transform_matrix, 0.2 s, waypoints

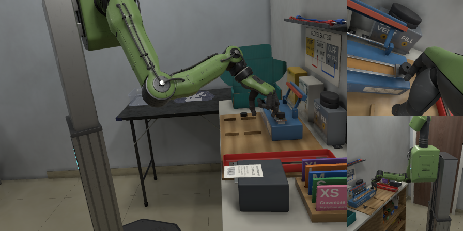R 455 -401 959, 0 0 -100, 56 -83 0, 34, tips 15 11 124, 14 77 125, 6 43 74, -10 40 66. Base. Camera -187 -1217 1317, 34 89 -31, 91 -39 -12
matrix: 0.825 0.565 0.005 0.455 0.565 -0.825 -0.002 -0.401 0.002 0.005 -1.000 0.959; gripper: 0.034; thumb: 0.015 0.011 0.124; index: 0.014 0.077 0.125; middle: 0.006 0.043 0.074; ring: -0.010 0.040 0.066
base: 0.000 0.000 0.000

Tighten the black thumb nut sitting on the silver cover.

matrix: 0.789 0.614 0.005 0.470 0.614 -0.789 -0.002 -0.393 0.003 0.004 -1.000 0.958; thumb: 0.015 0.012 0.124; index: 0.016 0.077 0.125; ring: -0.010 0.040 0.065
